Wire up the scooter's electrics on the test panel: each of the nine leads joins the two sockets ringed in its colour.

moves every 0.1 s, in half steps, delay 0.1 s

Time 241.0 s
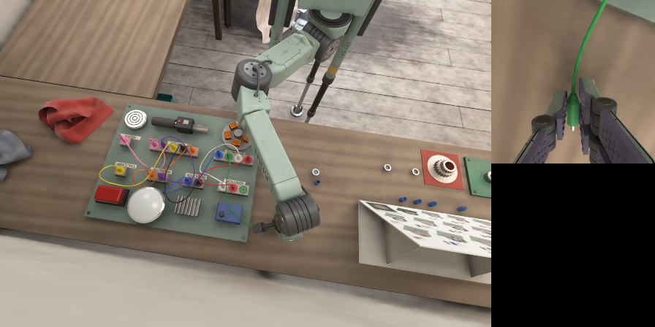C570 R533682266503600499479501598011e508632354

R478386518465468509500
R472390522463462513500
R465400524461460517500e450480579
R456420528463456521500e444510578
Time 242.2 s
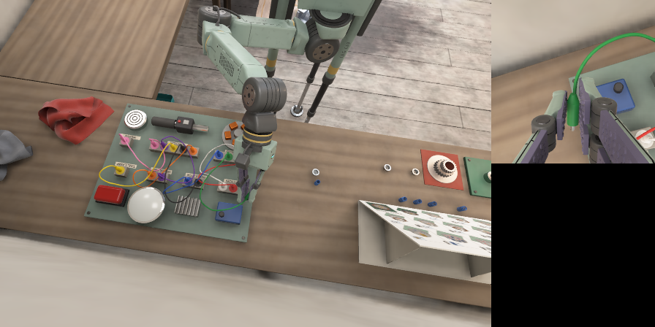C570 R507651283490575434407517533011e480634403

R493590505499480520500
R498586501503486515500
R501578502502488511500
R501562502
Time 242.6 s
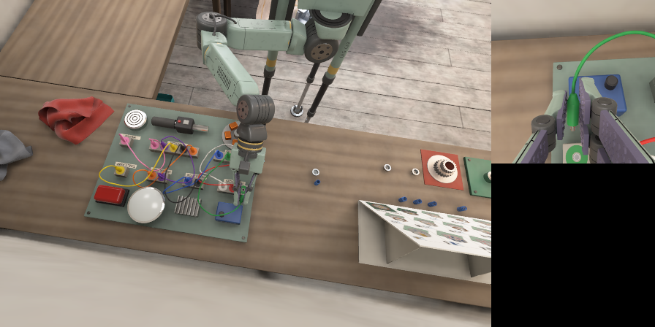C570 R504669285490572431402503517011e478645409

R499548503
R501526504500500500500
R500510507
R502498513
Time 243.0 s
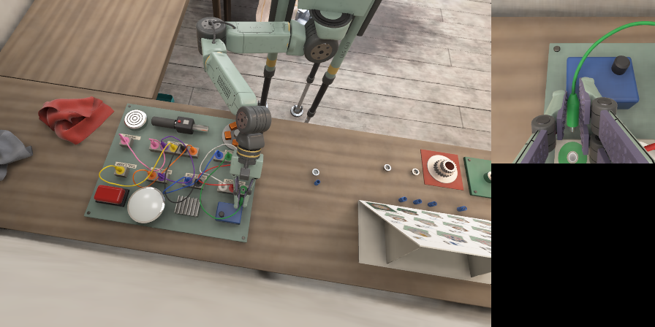C570 R504679285490572431401500514011e477650410

R503492518
R503490518
R503492518
R503494518
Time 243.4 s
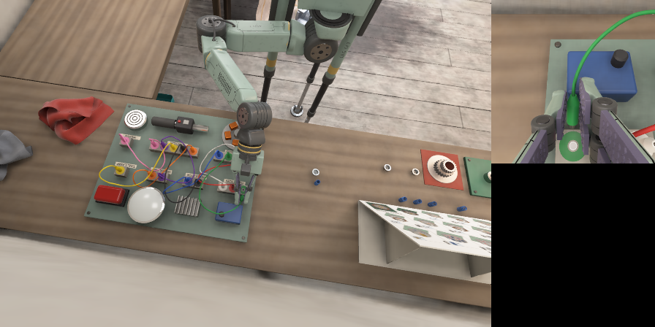C570 R505678288490571431401500514011e477650413

R501496516
hold
hold
R501500502
